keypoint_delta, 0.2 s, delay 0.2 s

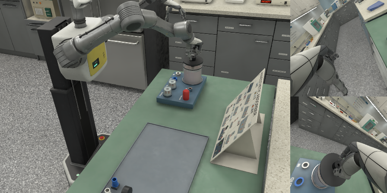R 224 758 1490, -1 100 0, 74 0 67, 13, tips 15 31 134, 17 71 135, 7 48 68, -11 47 60. L 153 680 1890, -1 100 0, -100 -1 -5, 104, tips 9 10 133, 25 -112 135, 7 -113 135, -11 -113 131. Base. Camera 954, -4 56 83, 100 7 0

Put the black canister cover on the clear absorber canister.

R500510500510500509491500492t500517495i502483495m500500500r500499500 L500500500 B500500500
